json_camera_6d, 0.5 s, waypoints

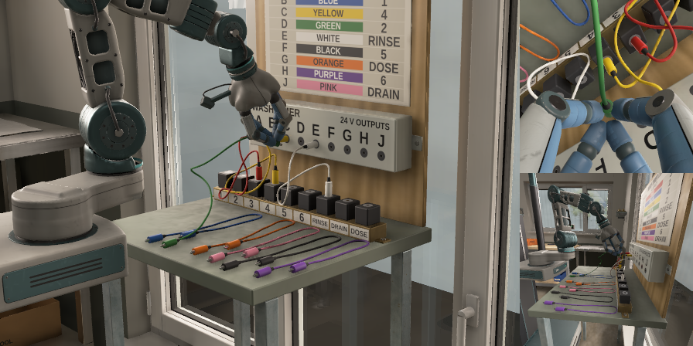R 31 -81 1838, 39 77 51, 53 -64 56, 6, tips 0 -16 156, 19 0 157, 0 9 153, -10 0 153. Base. Camera 523, -2 -97 -23
{"arm": {"position": [0.031, -0.081, 1.838], "rotation": [-0.756, -0.049, 0.652, 0.527, -0.636, 0.563], "gripper": 0.006, "thumb": [0.000, -0.016, 0.156], "index": [0.019, 0.000, 0.157], "middle": [0.000, 0.009, 0.153], "ring": [-0.010, 0.000, 0.153]}, "base": [0.000, 0.000, 0.000]}

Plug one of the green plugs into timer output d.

{"arm": {"position": [0.051, -0.081, 1.876], "rotation": [-0.828, 0.411, 0.381, -0.052, -0.733, 0.678], "gripper": 0.000, "thumb": [0.000, -0.003, 0.149], "index": [-0.001, 0.000, 0.145], "middle": [0.000, -0.003, 0.145], "ring": [0.003, 0.000, 0.145]}, "base": [0.000, 0.000, 0.000]}
